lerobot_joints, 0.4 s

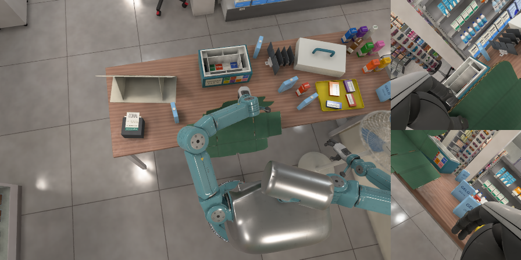R joints 66 123 -112 129 90 3 -19, 250 -460 914, 17 3 -98, 97 17 18, 60, tips 15 9 124, 21 84 125, 4 84 126. L joints 131 15 -112 97 84 -64 80, 527 16 1149, 2 0 -100, -100 9 -2, 0, tips 16 -40 124, 23 -53 125, 4 -52 125. Torso joints 333. Base. Camera 73 323 2278, 29 -5 -96, -16 -99 0
{"right_j1.pos": 66.3, "right_j2.pos": 123.1, "right_j3.pos": -111.5, "right_j4.pos": 129.2, "right_j5.pos": 90.1, "right_j6.pos": 3.2, "right_j7.pos": -19.0, "right_grip.pos": 63, "right_thumb_x.pos": 14.9, "right_thumb_y.pos": 9.1, "right_thumb_z.pos": 124.1, "right_index_x.pos": 21.3, "right_index_y.pos": 84.1, "right_index_z.pos": 125.4, "right_middle_x.pos": 4.2, "right_middle_y.pos": 84.5, "right_middle_z.pos": 125.5, "left_j1.pos": 131.0, "left_j2.pos": 14.9, "left_j3.pos": -112.5, "left_j4.pos": 97.1, "left_j5.pos": 84.0, "left_j6.pos": -64.2, "left_j7.pos": 80.1, "left_grip.pos": 0, "left_thumb_x.pos": 15.7, "left_thumb_y.pos": -40.3, "left_thumb_z.pos": 124.1, "left_index_x.pos": 23.0, "left_index_y.pos": -52.9, "left_index_z.pos": 124.7, "left_middle_x.pos": 4.2, "left_middle_y.pos": -51.6, "left_middle_z.pos": 124.8, "t1.pos": 333.1, "forward.pos": 0.0, "left.pos": 0.0, "turn_left.pos": 0.0}

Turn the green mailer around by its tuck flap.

{"right_j1.pos": 66.3, "right_j2.pos": 123.2, "right_j3.pos": -111.5, "right_j4.pos": 129.2, "right_j5.pos": 90.0, "right_j6.pos": 3.2, "right_j7.pos": -18.9, "right_grip.pos": 63, "right_thumb_x.pos": 15.1, "right_thumb_y.pos": 9.2, "right_thumb_z.pos": 124.1, "right_index_x.pos": 20.9, "right_index_y.pos": 83.3, "right_index_z.pos": 125.9, "right_middle_x.pos": 4.3, "right_middle_y.pos": 84.5, "right_middle_z.pos": 125.5, "left_j1.pos": 125.2, "left_j2.pos": 13.1, "left_j3.pos": -116.7, "left_j4.pos": 96.0, "left_j5.pos": 78.0, "left_j6.pos": -59.8, "left_j7.pos": 83.9, "left_grip.pos": 0, "left_thumb_x.pos": 16.8, "left_thumb_y.pos": -64.9, "left_thumb_z.pos": 113.2, "left_index_x.pos": 20.4, "left_index_y.pos": -40.2, "left_index_z.pos": 118.8, "left_middle_x.pos": 5.1, "left_middle_y.pos": -39.6, "left_middle_z.pos": 117.9, "t1.pos": 333.0, "forward.pos": -0.1, "left.pos": 0.2, "turn_left.pos": 0.0}
